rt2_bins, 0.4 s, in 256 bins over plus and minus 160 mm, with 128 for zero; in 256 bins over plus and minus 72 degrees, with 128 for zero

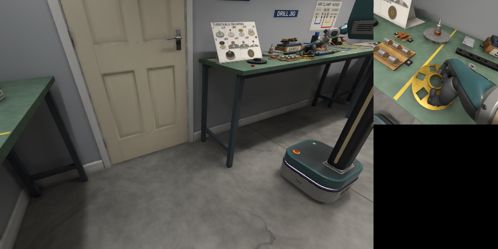R 459 -213 854, -8 41 -91, 98 18 0, 26, tips 17 18 107, 16 75 107, 6 44 69, -9 40 61, -21 40 55. Base. Camera -437 1315 1100, 78 -38 -50, -45 -89 -2

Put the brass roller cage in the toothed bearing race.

0 130 129 142 128 128 128 226 128 128 128 128 128 128 128 128 125 128 128 126 127 128 126 128 128 128
